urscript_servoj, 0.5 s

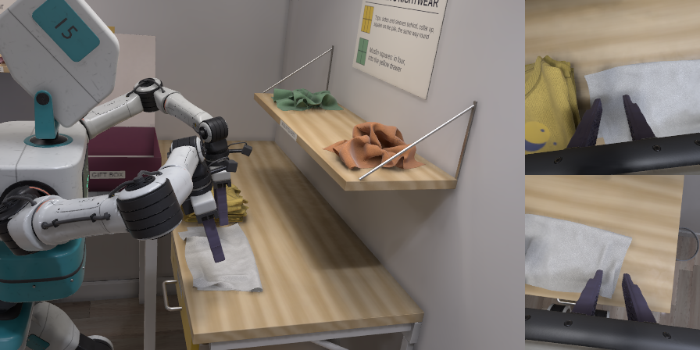R joints 119 41 -101 119 -84 83 -103, 440 -144 896, 30 0 -95, 0 -100 0, 37. L joints 114 26 -106 94 -77 80 -115, 500 100 862, 15 0 -99, 0 -100 0, 40. Torso joints 208. Base. Camera 218 -1171 1504, 27 89 -36, 96 -26 9
servoj([2.0845, 0.7154, -1.7668, 2.0761, -1.4622, 1.4425, -1.8010]) # right
rq_move(182) # right
servoj([1.9912, 0.4567, -1.8546, 1.6492, -1.3377, 1.3961, -2.0061]) # left
rq_move(176) # left
set_torso([0.208])
set_base([0.000, 0.000, 0.0000])

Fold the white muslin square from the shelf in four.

servoj([2.0846, 0.7146, -1.7671, 2.0766, -1.4631, 1.4427, -1.7997]) # right
servoj([2.0825, 0.5432, -1.8727, 1.9395, -1.4227, 1.3395, -1.7964]) # left
rq_move(182) # left
